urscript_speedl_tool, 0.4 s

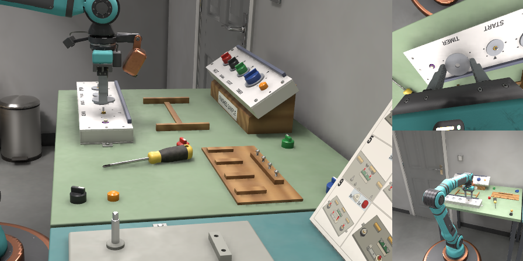R -219 364 1368, 0 100 0, -13 0 99, 57. Base. Camera 448, 1 31 95, 100 -4 0

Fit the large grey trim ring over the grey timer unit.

speedl(in_tool([0.001, -0.002, 0.052, 0.00, 0.00, 0.00]), a=5)
rq_move(147)
set_base([0.000, 0.000, 0.000])
